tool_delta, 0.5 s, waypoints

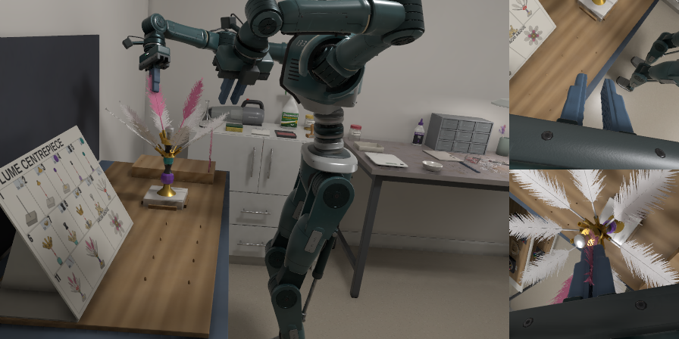R -287 195 1349, 14 88 -45, -64 43 63, 1. L -41 140 955, -26 83 50, 88 -1 47, 18. Base. Camera 548, 3 30 95, 99 -11 0

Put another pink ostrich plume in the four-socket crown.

R500500501500501500517 L500500500 B500500500
